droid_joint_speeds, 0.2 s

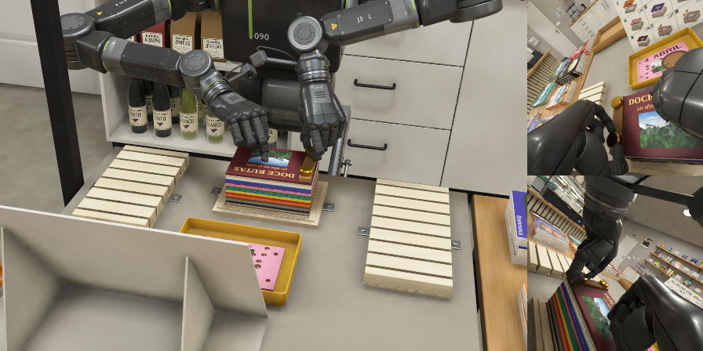R joints 87 35 -90 118 -160 36 -116, 499 60 884, 36 44 -83, 52 64 56, 0, tips 21 44 80, 17 48 125, 6 43 74, -10 40 66, -23 39 60. L joints 126 34 -116 124 69 -86 118, 466 148 882, 0 0 -100, -88 -47 0, 9, tips 18 -30 106, 18 -64 108, 7 -44 64, -10 -41 57, -21 -41 52. Torso joints 182. Camera 1547 303 1531, -82 -19 -54, -24 97 2

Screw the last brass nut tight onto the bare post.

[0.00, 0.00, 0.00, 0.00, 0.00, 0.00, 0.00, 1.00, 0.000, 0.000, 0.000, -0.001, -0.001, 0.005, 0.000, 0.000, 0.000, 0.000, 0.000, 0.000, 0.000, 0.000, 0.000, 0.01, 0.42, -0.03, 0.16, -0.30, 0.63, -1.04, 1.00, 0.000, 0.000, 0.000, 0.000, 0.000, 0.000, 0.000, 0.000, 0.000, 0.000, 0.000, 0.000, 0.000, 0.000, 0.000, 0.000]
